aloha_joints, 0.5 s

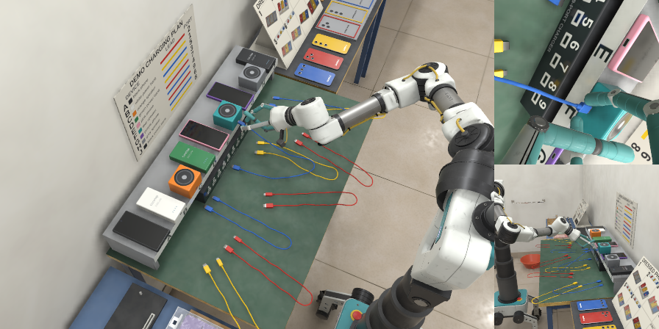R joints 42 62 -68 114 14 -54 71, 671 -314 128, 76 -2 -65, 65 0 76, 46, tips 0 53 154, 15 8 199, -15 9 200. Torso joints 434. Base. Camera 223 572 1385, 25 -49 -83, -90 -44 -1
[0.728, 1.089, -1.188, 1.993, 0.241, -0.950, 1.246, 0.26, 0.000, 0.053, 0.154, 0.015, 0.008, 0.199, -0.015, 0.009, 0.200, 0.434, 0.000, 0.000, 0.000]

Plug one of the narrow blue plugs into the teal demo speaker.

[0.645, 1.072, -1.162, 1.976, 0.056, -0.928, 1.370, 0.27, 0.000, 0.053, 0.154, 0.015, 0.008, 0.199, -0.015, 0.009, 0.199, 0.434, 0.000, 0.000, 0.000]
